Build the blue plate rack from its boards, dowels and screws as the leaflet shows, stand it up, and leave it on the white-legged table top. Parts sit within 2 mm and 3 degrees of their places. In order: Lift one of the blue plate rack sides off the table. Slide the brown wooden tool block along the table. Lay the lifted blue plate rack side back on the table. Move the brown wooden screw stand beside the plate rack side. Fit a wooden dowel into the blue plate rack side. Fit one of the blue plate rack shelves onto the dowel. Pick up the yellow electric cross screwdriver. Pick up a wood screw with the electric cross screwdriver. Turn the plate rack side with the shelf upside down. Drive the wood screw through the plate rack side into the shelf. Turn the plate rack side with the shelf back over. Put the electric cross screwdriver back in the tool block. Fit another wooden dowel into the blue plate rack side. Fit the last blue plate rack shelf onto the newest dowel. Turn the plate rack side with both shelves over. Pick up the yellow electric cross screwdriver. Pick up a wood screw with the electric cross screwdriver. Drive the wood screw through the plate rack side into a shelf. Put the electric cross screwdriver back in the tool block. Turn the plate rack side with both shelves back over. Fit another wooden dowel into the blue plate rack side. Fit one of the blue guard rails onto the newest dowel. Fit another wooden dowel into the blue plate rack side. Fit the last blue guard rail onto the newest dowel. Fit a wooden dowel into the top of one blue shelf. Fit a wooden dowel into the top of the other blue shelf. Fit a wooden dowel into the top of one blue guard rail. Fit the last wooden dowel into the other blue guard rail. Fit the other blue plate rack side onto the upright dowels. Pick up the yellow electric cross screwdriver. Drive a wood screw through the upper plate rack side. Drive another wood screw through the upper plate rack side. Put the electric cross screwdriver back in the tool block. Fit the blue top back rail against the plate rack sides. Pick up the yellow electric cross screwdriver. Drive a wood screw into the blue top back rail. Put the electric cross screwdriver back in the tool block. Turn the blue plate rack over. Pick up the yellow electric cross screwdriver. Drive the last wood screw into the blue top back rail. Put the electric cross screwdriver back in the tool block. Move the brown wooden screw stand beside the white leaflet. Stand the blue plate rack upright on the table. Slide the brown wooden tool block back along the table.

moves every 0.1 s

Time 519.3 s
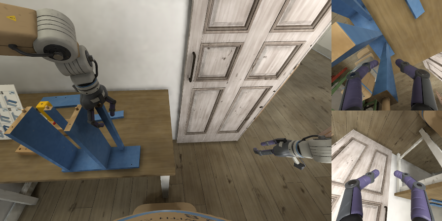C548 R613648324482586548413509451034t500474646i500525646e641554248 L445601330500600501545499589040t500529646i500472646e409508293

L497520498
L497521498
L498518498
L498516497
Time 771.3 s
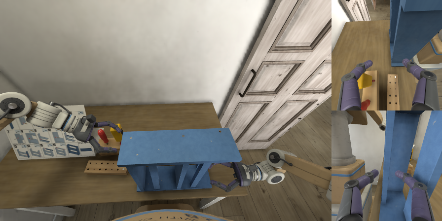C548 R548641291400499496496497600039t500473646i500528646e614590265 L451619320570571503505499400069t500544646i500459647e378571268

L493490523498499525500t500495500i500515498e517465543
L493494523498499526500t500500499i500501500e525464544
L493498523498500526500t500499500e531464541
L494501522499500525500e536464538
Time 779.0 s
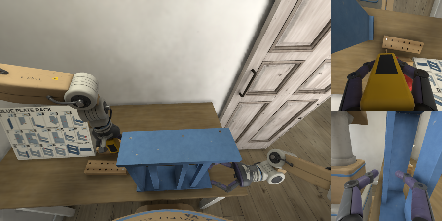C548 R547641291400499496496497600039t500473646i500528646e614590264 L447634314498600499401498485035t500525645i500474646e407534298

L503510463499516500500e499504500
L501505479499508500500
L500500492
hold
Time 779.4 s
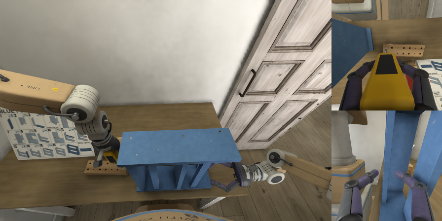C548 R547642291400499496496497600039t500473646i500528646e614590265 L448636307498600499400498496035t500525645i500474646e406536298

hold
hold
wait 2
L499498500
hold
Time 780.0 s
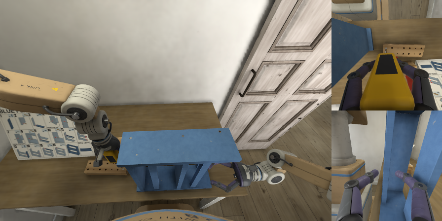C548 R547642291400499496496497600039t500473646i500528646e614590265 L448636307498600499400498495035t500525645i500474646e406536298

hold
hold
L499502498501501500500
L499506499
L499507499
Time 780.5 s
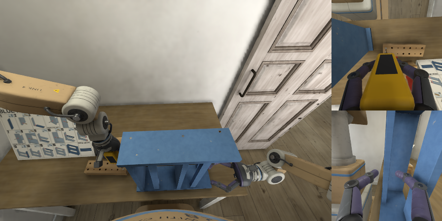C548 R547642291400499496496497600039t500473646i500528646e614590265 L448638307498600499400498496035t500525645i500474646e407537298

L499506499
L499504499
hold
hold
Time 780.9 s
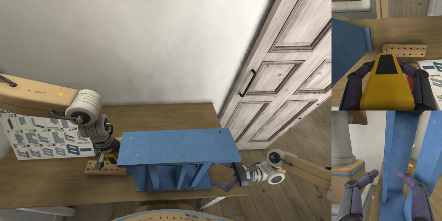C548 R547642291400499496496497600039t500473646i500528646e614590265 L448641307498600499400498496035t500525645i500474646e407539298

hold
L500499498
L500501498500500499500
L499502498
L499502499
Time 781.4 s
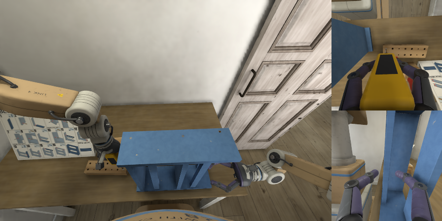C548 R547642291400499496496497600039t500473646i500528646e614590265 L448642307499600499400498496035t500525645i500474646e407540298

L499502499
L499502498
L499502498
hold
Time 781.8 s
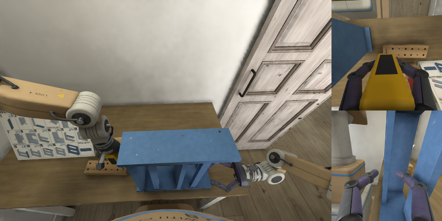C548 R547642291400499496496497600039t500473646i500528646e613590265 L448642307499600499400499496035t500525645i500474646e407540298

hold
L499501499
L499498498
L499494498
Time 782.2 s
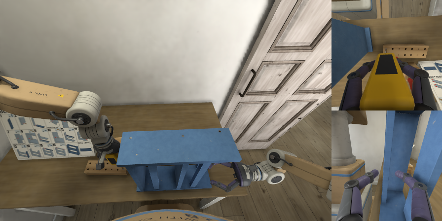C548 R547642291400499496496497600039t500473646i500528646e614590265 L448642307498600499400498496035t500525645i500474646e407540298

L499491499
L500488499
L500485498
L499483499
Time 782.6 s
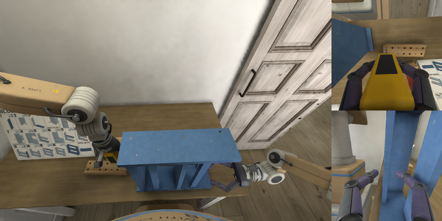C548 R547642291400499496496497600039t500473646i500528646e614590265 L448637307499600499400499496035t500525645i500474646e406537298

L499489499
hold
hold
L499487499
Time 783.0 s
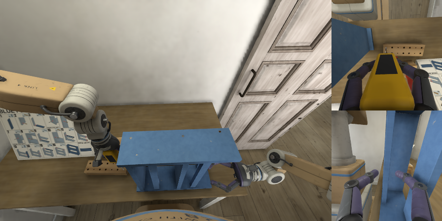C548 R547642291400499496496497600039t500473646i500528646e614590265 L448635307499600499400499496035t500525645i500474646e406536298

L499475500
L496468507500498502500
L494464516500497504500e507474499
L493456522499496504500e509468497
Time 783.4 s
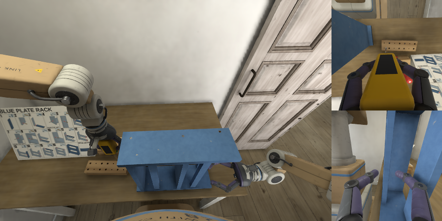C548 R547642291400499496496497600039t500473646i500528646e614590265 L446622312495600499400495493035t500525645i500474646e405527297

L493446523499495504500e512459494
L494440520499494504500e514455490
L496438516499493503500e517453487
L499439510500492502500e517455483
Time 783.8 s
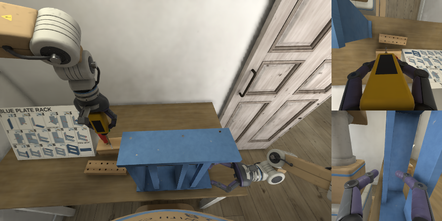C548 R547641291400499496496497600039t500473646i500528646e614590264 L444596320491600497402490484035t500525645i500474646e410508292

L501437507500492501500e518456480
L503436503500492499500e517460477
L505438499501492498500e516464475
L508438494501492497500e516466473
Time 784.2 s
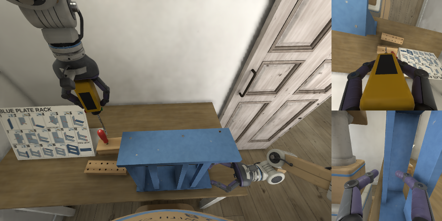C548 R547641291400499496496497600039t500473646i500528646e614590264 L446572322492600497404491473035t500525645i500474646e416490282

L510441491501492496500e517470472
L510448490501493496500e515476476
L508459490501495497500e511485483
L504477494e507493491
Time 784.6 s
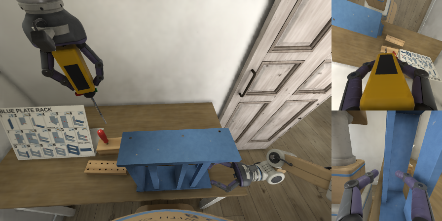C548 R547642291400499496496497600039t500473646i500528646e613590265 L451550318498600499407498463035t500525645i500474646e421479271

L500492497500499499500e504498497
hold
hold
L499498498
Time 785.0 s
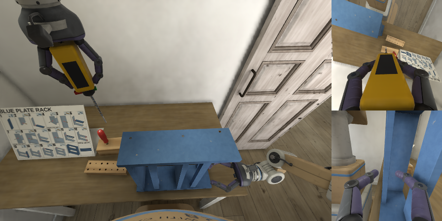C548 R547642291400499496496497600039t500473646i500528646e614590265 L451549318498600498407498462035t500525645i500474646e421479270

hold
R499496498 L499496498e501501505
R499490499e500492501 L499490498e499499510
R499481499e501484500 L499482499e499493511
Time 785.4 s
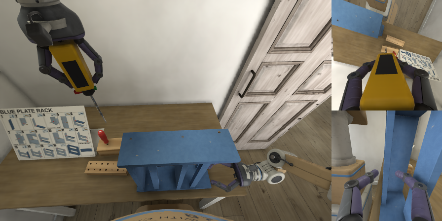C548 R547641291400499496496497600039t500473646i500528646e614591264 L451549318498600499407498462035t500525645i500474646e421481272

R499475499e502479498 L498475499e503484506
R498473498e502479497 L498474498e505479501
R499474498e501479498 L499475497e505479500
R499477498e499480501 L499478497e503481502
